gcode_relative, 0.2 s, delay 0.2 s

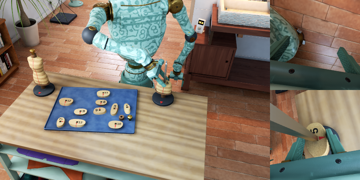R 543 11 975, 29 58 -76, 84 -53 -9, 49. L 12 359 462, 0 0 -100, 47 88 0, 110. Base. Camera 1567 -459 1862, -73 21 -65, 28 96 0

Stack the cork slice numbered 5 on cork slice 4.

T1 G91 G1 X0.1 Y0.1 Z-0.4 A0.0 B0.0 C0.0 S61.1
